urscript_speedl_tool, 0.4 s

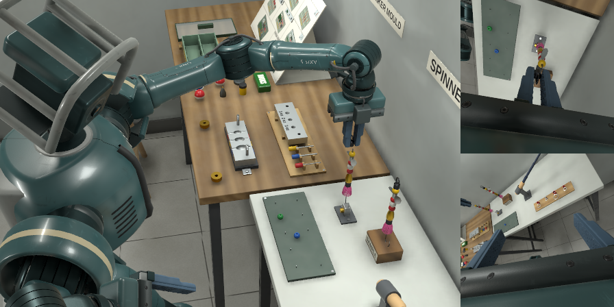R -74 661 431, 69 65 33, 6 40 -91, 110. L 251 809 1017, 1 100 0, 98 -1 19, 12. Base. Camera 1044, -2 64 77, 100 3 0

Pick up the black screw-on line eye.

speedl(in_tool([0.000, 0.000, 0.000, 0.00, 0.00, 0.00]), a=5) # right
rq_move(0) # right
speedl(in_tool([-0.004, 0.012, 0.001, 0.00, 0.00, 0.00]), a=5) # left
rq_move(255) # left
set_base([0.000, 0.000, 0.000])
